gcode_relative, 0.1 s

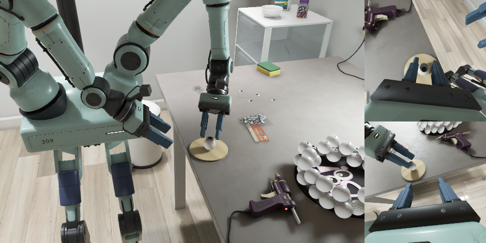R 192 226 105, 11 76 -64, 99 -13 1, 64. L 156 368 61, 65 -34 -67, -46 -89 1, 34. Camera 953 92 635, -82 20 -53, 23 97 0

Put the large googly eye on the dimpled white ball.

T2 G91 G1 X0.0 Y0.0 Z0.0 A0.0 B0.0 C0.0 S62.2
